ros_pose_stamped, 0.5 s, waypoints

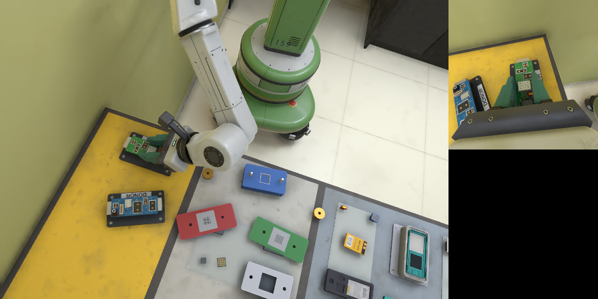R 744 -371 907, -10 -76 -65, -99 13 0, 34. Base. Camera 1005 -219 1591, -40 3 -92, -17 98 11
pose: {position: {x: 0.7440, y: -0.3713, z: 0.9068}, orientation: {x: 0.600, y: -0.682, z: 0.277, w: 0.315}}
gripper: {position: 0.0343}
base: {forward: 0.0000, left: 0.0000, turn_left: 0.000}

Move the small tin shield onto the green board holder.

pose: {position: {x: 0.7867, y: -0.3770, z: 0.9284}, orientation: {x: 0.645, y: -0.637, z: 0.302, w: 0.295}}
gripper: {position: 0.0253}
base: {forward: 0.0000, left: 0.0001, turn_left: 0.000}
